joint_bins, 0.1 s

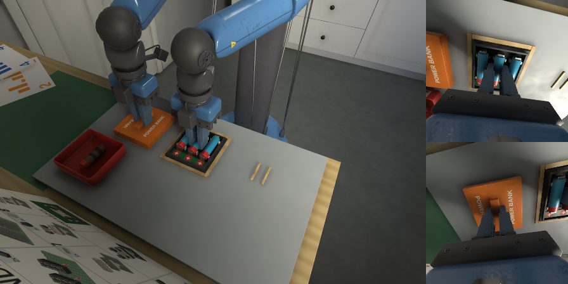R joints -12 7 81 0 -88 16, 472 -136 46, 0 0 -100, 9 100 0, 15. L joints -27 15 68 -1 -83 22, 476 13 34, 2 0 -100, 9 100 1, 16. Torso joints 786. Base. Camera 850 211 501, -61 -26 -75, -39 92 0

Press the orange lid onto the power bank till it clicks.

128 128 128 128 128 128 0 128 128 128 128 128 128 85 128 128 128 128
